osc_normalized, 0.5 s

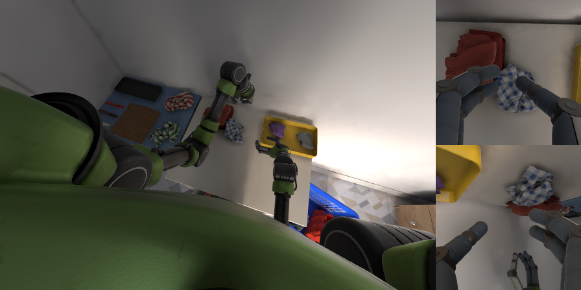R 467 -113 911, 58 58 -58, -71 71 0, 51, tips 0 -35 146, 12 33 146, -12 33 146. L 620 65 994, 33 12 -94, -3 -99 -13, 19, tips 0 17 144, 12 -19 146, -12 -19 146. Base. Camera 88 18 1610, 37 12 -92, 31 -95 0

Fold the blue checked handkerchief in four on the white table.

[0.000, 0.000, 0.000, 0.000, 0.000, 0.000, 0.19, 0.000, 0.000, 0.000, 0.000, 0.000, 0.000, 0.000, 0.000, 0.000, 0.004, -0.076, -0.323, 0.147, 0.092, -0.431, 0.61, 0.000, 0.020, 0.006, 0.000, -0.014, 0.004, 0.000, -0.012, 0.002, 0.000, 0.000, 0.000]
